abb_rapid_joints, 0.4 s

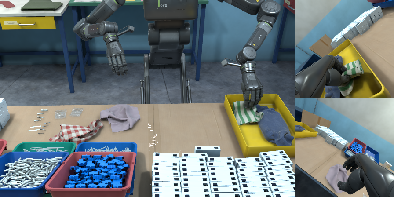R joints 9 50 -12 125 35 -55 33, 465 -248 163, 31 22 -93, 93 12 34, 44, tips 14 18 124, 21 76 125, 4 76 125, -13 77 121, -28 79 109. L joints 69 50 -94 86 19 -36 77, 605 285 54, 26 -1 -96, -96 1 -26, 0, tips 15 -39 126, 22 -54 126, 4 -52 127, -13 -48 122, -28 -49 109. Torso joints 297. Base. Camera 1726 -180 808, -85 3 -53, 4 100 -1
T_ROB_R: MoveAbsJ [8.9,50.2,-11.9,125.1,35.3,-54.9,33.3], vmax, fine, tool0;
T_ROB_R: g_MoveTo 43.7;
T_ROB_R: Set_thumb [14.5,17.8,124.4];
T_ROB_R: Set_index [21.0,76.5,125.2];
T_ROB_R: Set_middle [3.8,76.5,125.0];
T_ROB_R: Set_ring [-12.8,77.0,121.2];
T_ROB_R: Set_little [-27.8,79.0,109.4];
T_ROB_L: MoveAbsJ [68.9,50.5,-94.3,86.4,19.2,-36.1,76.9], vmax, fine, tool0;
T_ROB_L: g_MoveTo 0.0;
T_ROB_L: Set_thumb [15.3,-38.6,125.9];
T_ROB_L: Set_index [21.5,-53.9,126.4];
T_ROB_L: Set_middle [4.3,-52.0,127.2];
T_ROB_L: Set_ring [-12.9,-47.6,122.1];
T_ROB_L: Set_little [-27.6,-48.8,109.4];
Set_torso [297.0];
Set_base [0.0,0.0,0.0];

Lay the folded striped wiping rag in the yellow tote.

T_ROB_R: g_MoveTo 43.8;
T_ROB_R: Set_thumb [14.6,17.6,124.4];
T_ROB_R: Set_index [20.9,76.5,125.2];
T_ROB_R: Set_middle [3.9,76.5,125.0];
T_ROB_R: Set_little [-27.8,79.2,109.4];
T_ROB_L: MoveAbsJ [69.1,50.5,-94.8,86.8,20.5,-36.6,76.1], vmax, fine, tool0;
T_ROB_L: Set_thumb [15.3,-43.7,122.9];
T_ROB_L: Set_index [20.5,-52.9,124.4];
T_ROB_L: Set_middle [4.3,-53.1,124.2];
T_ROB_L: Set_ring [-12.9,-55.6,122.1];
T_ROB_L: Set_little [-28.6,-55.8,109.4];
Set_base [0.2,-0.2,0.0];
